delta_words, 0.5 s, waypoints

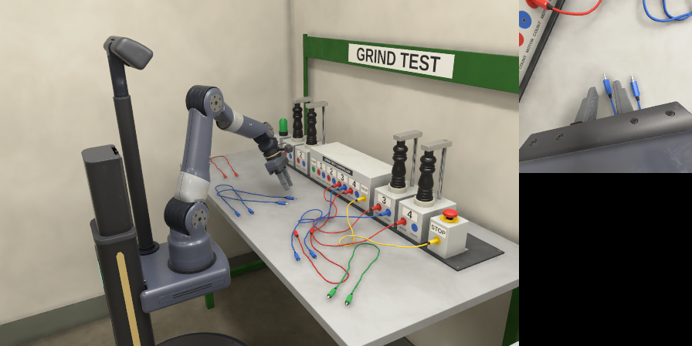R 77 671 1558, 39 90 -16, -36 -1 -93, 28. Base. Camera 1581, -2 37 93, 100 5 0

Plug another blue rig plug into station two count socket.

R down 44 tipaway 0 B500500500
